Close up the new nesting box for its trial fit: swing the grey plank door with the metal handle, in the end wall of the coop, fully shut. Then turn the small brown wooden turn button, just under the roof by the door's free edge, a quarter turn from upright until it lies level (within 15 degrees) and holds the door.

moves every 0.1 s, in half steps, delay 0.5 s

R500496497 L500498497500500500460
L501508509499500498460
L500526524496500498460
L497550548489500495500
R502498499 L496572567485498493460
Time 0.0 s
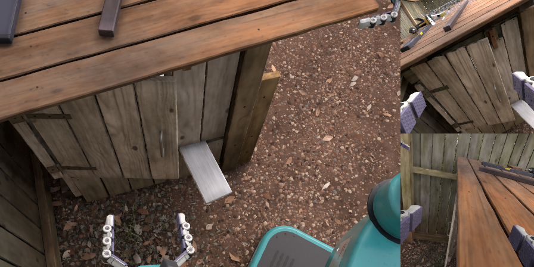C563 R593690431405519476476502597116e639633354 L482696306486529595598520509116e582630249

L496586581483498493460
L495592587481498491460
L495594587481498491460
L495594587481498491473
L495594587481498491500
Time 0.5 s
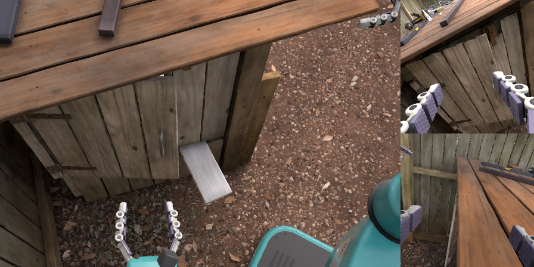C563 R593690431405519476476502597116e639633353 L481702311487532594598518508067e580630249

L495594587481498491500
L493594588481498491500
L493594588481498491500
L495594589481498491500
L496594588481498491500
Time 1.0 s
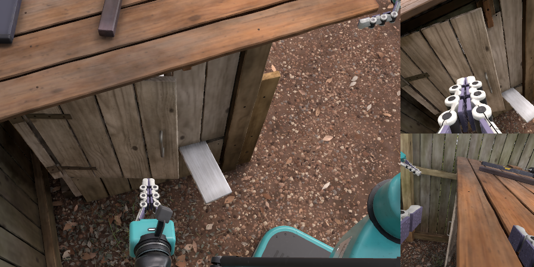C563 R593690431405519476476502597116e639633354 L480723330488544589599513507000e567633254

L495592587480498492500
L495592587480498492500
L495588589481498491500
L496584596484500492500
L497572600485500493500
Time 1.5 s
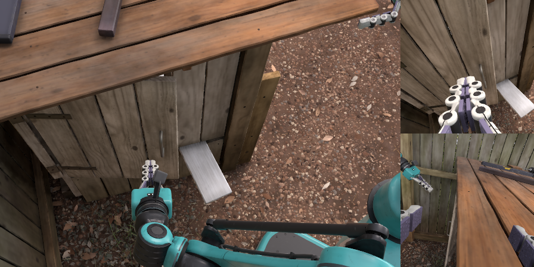C563 R593690431405519476476502597116e639633354 L478744350490557582600507507000e553640266

L498556602489500495500
L500534590493498497500
L500514573
L502502548
L501496522500500500500
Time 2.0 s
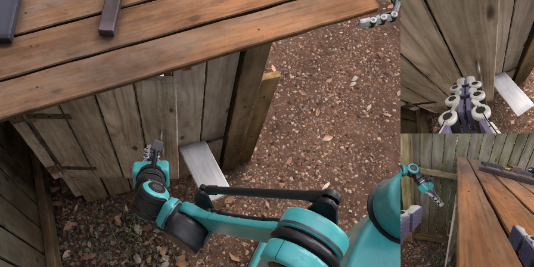C563 R593690431405519476476502597116e639633353 L477764370494567574600501507000e542652281

hold
hold
hold
hold
hold
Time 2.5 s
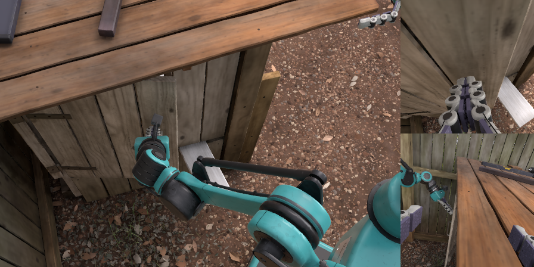C563 R593690431405519476476502597116e639633353 L477770387495571571600500508000e540661292

L502494496
L502492496
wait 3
L501498512500498500500
L500500527500494500500
L499500547500492500500
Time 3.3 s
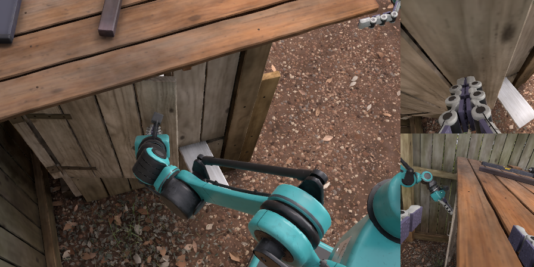C563 R593690431405519476476502597116e639633353 L477770387495571571600500508000e540661293

L499500562500488500500
L498500573501486502500
L495498577501482502500
L494496575501482502500
L494496571500484500500
L493496556500486500500
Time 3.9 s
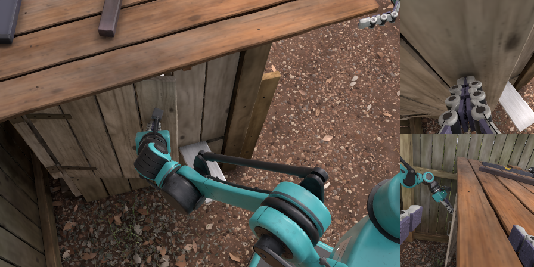C563 R593690431405519476476502597116e639633353 L477770391493571570599500510000e541662294

L494496543501490502500
L494496526501492502500
L495494518
L496496512500496500500
L498496511
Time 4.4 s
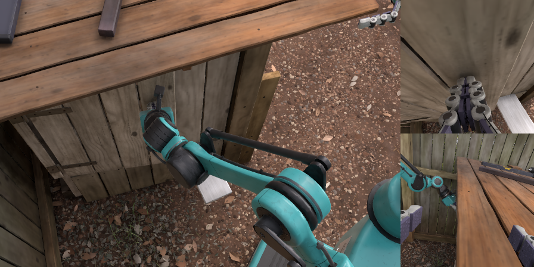C563 R593690431405519476476502597116e639633353 L476770407485571569598500522000e543667302

L497496510
L499496508
L499496506
hold
hold
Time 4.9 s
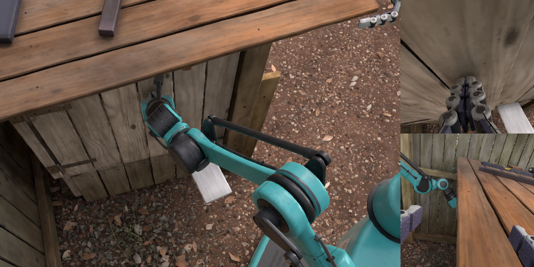C563 R593690431405519476476502597116e639633353 L474770415481571568596500527000e544670306

L500496500
L500496503
L497496507
L497496510
L500496497
hold
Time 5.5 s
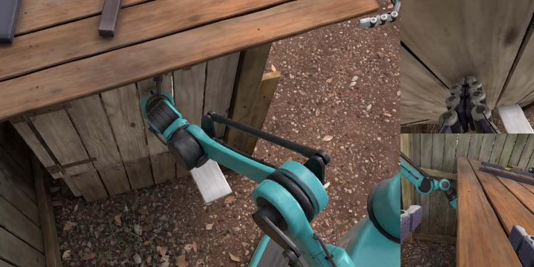C563 R593690431405519476476502597116e639633353 L474770416480571567596500528000e544671306

hold
hold
hold
hold
L517484486510498503500
L535470473518498505500
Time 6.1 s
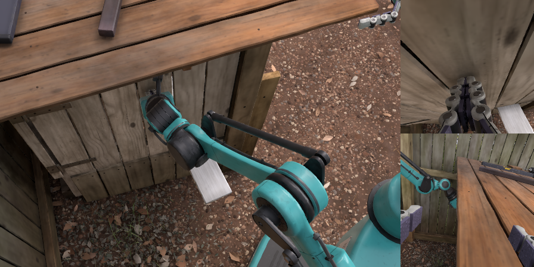C563 R593690432405519476476502597116e639633353 L474770416480571567596500527000e544671306

L557452460530500508500
L570438458539500510540
L575432471544500513540
L574428490546500514540
L571428504546500514538
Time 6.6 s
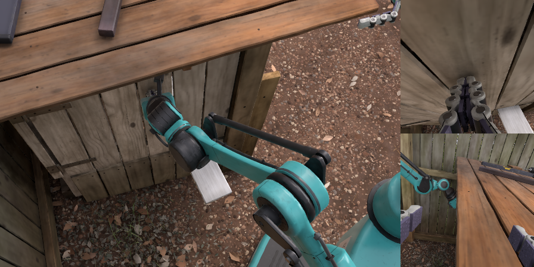C563 R593690432405519476476502597116e639633353 L475769416479569569596500528000e544670306

L567426512546500514500
L565426515546500514500
L559432524545502512500
L537452538533500509500
L513474552521500505500
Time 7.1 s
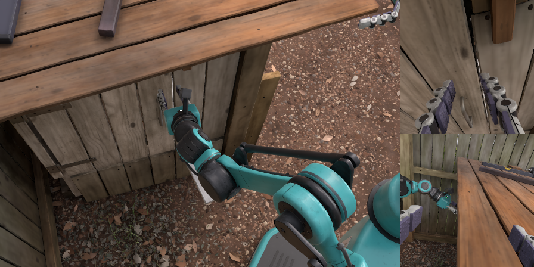C563 R593690431405518476476502597116e639633353 L490757410474544586596500528048e550660301

L498490553
L493498542
L496498522
L499496508
hold
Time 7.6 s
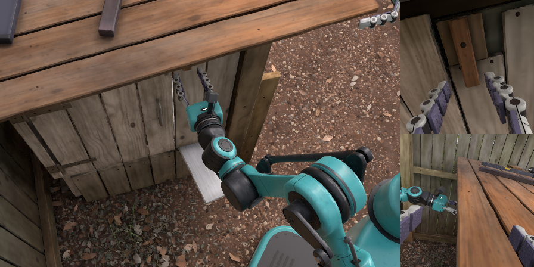C563 R593690431405519476476502597116e639633353 L501744414472516595596500528052e554659304

L500496497501500502460
hold
hold
hold
hold
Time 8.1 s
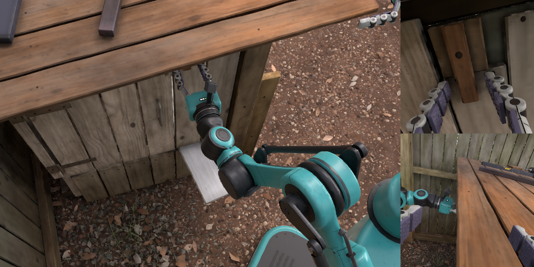C563 R593690431405519476476502597116e639633353 L501744423472512595596500528052e554663308

hold
hold
hold
L498496497498500511500
L492496496495500523500
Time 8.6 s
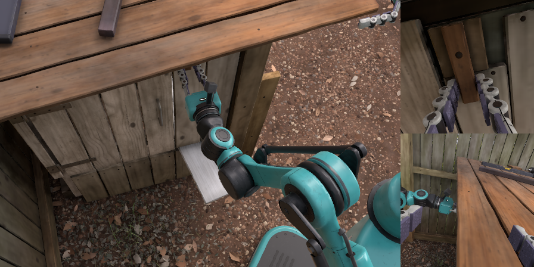C563 R593690431405519476476502597116e639633353 L501744423472512595596500529026e554663308

L487494495491500536500
L484494494488500542500
L483492493486500546500
L483490493487500548500
L483488493487500548500
L485488493487500548500
L485486493486500546500
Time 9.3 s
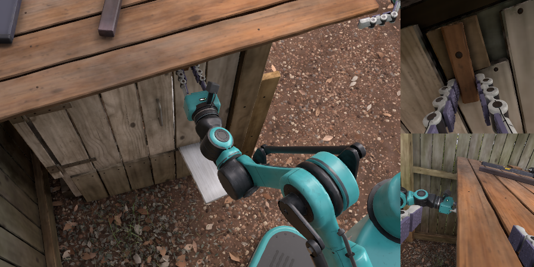C563 R593690431405519476476502597116e639633353 L499743422470511595595515528025e554664308

L487486495486500546500
L487484495487500548500
L487484495487500548500
L489482495487500548500
L489482495487500548500
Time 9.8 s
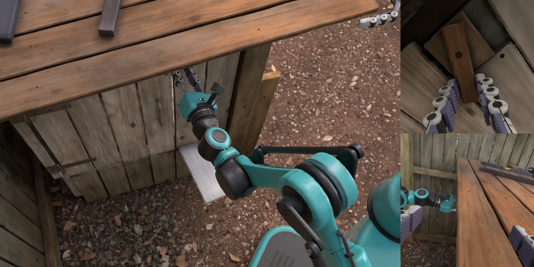C563 R593690431405519476476502597116e639633353 L495742421467510594583549525025e553664307

L492480496487500548500
L492480496487500548500
L493480497487500548500
L495478496487500548500
L496478498487500548500
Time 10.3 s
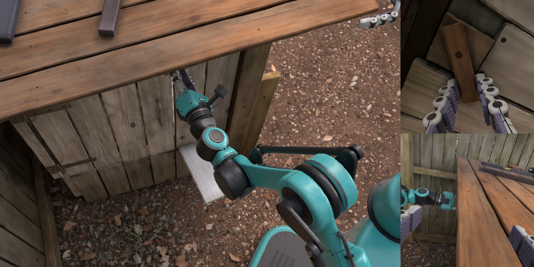C563 R593690431405519476476502597116e639633353 L492739420464507593561577518025e553663307

L498478497488500545500
L499480498488500542500
L499482498490500539500
L502486499494500526500
L502492499
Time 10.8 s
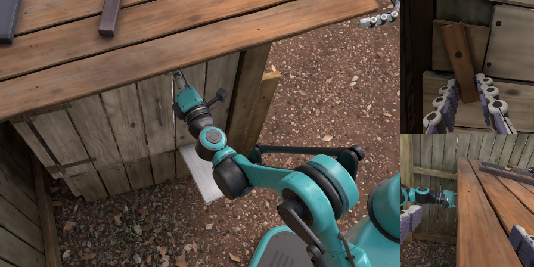C563 R593690431405519476476502597116e639633353 L490736420462503592530595509025e553662306

hold
hold
hold
L503496498503500500540
L504496492503500500540
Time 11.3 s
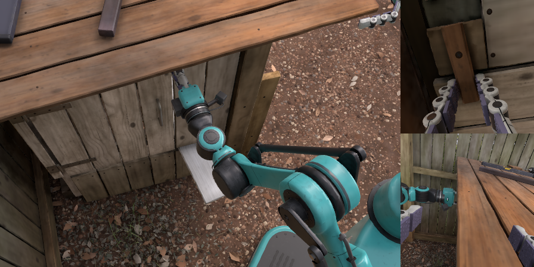C563 R593690431405519476476502597116e639633353 L490733419461500592503600501025e553662305

L508496477500500500540
L509496454500500500540
L513496425496500498527
L514498402490500497500
L514498385487500495500
L513498380484500494500
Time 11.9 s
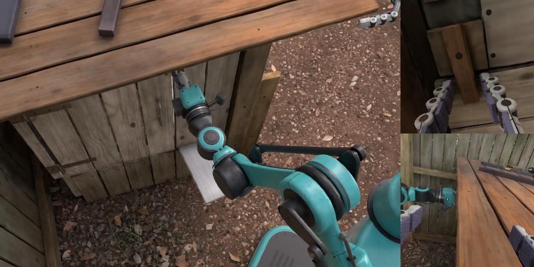C563 R593690432405519476476502597116e639633353 L490733419461499592502600502051e553662305

L510498390485500496500
L507500409486500498500
L505500441490500497500
hold
hold
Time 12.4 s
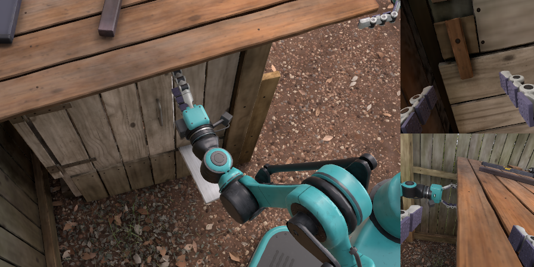C563 R593690431405518476476502597116e639633353 L493733401461505592504600496090e554655298

hold
hold
hold
hold
hold
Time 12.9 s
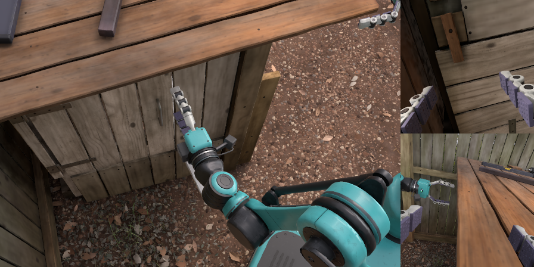C563 R593690431405519476476502597116e639633353 L494733387462513591506599488090e555648289

hold
hold
hold
hold
hold
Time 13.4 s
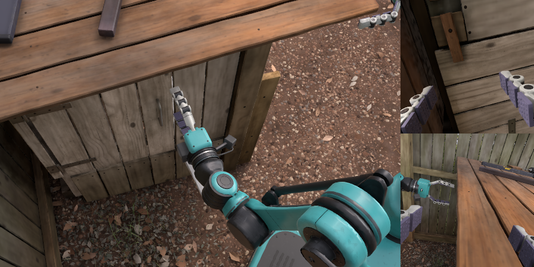C563 R593690431405519476476502597116e639633353 L494733387461514591506599488090e555647289

hold
hold
hold
hold
hold
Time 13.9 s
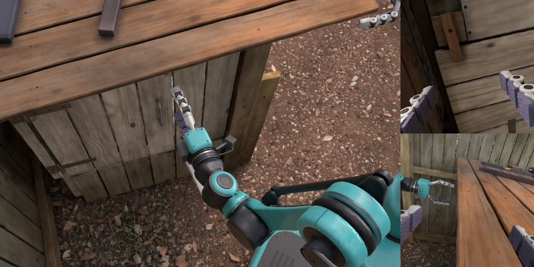C563 R593690431405519476476502597116e639633353 L494733387461514591506599488090e555647289

done
